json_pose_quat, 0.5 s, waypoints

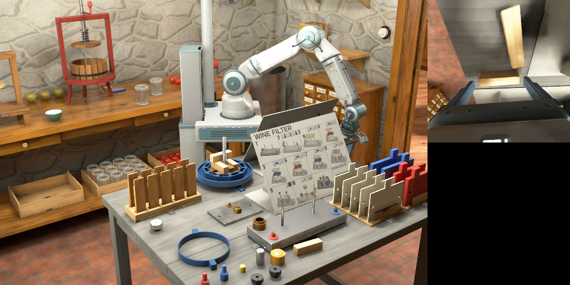R 491 -203 35, -17 23 -96, -79 -61 0, 109. Base. Camera 24 -2160 882, -3 93 -37, 100 3 -2
{"arm": {"position": [0.491, -0.203, 0.035], "rotation": [0.063, -0.888, 0.437, 0.129], "gripper": 0.109}, "base": [0.000, 0.000, 0.000]}

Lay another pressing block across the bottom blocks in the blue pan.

{"arm": {"position": [0.491, -0.203, 0.015], "rotation": [0.063, -0.888, 0.437, 0.128]}}
